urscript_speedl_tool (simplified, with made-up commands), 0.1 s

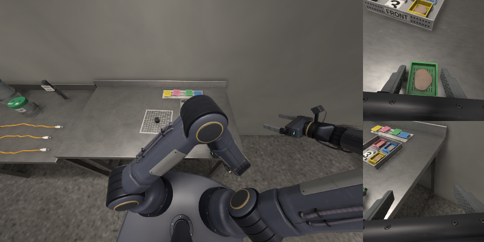R 464 497 347, -42 57 70, 86 0 52, 110. L 184 636 298, -17 66 73, 97 0 23, 63. Base. Camera 656, 0 82 57, 100 0 0

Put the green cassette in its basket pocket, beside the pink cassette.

right: speedl(in_tool([0.000, 0.000, 0.000, 0.00, 0.00, 0.00]), a=5)
right: rq_move(0)
left: speedl(in_tool([0.000, 0.000, 0.000, 0.00, 0.00, 0.00]), a=5)
left: rq_move(144)
set_base([0.000, 0.000, 0.00])
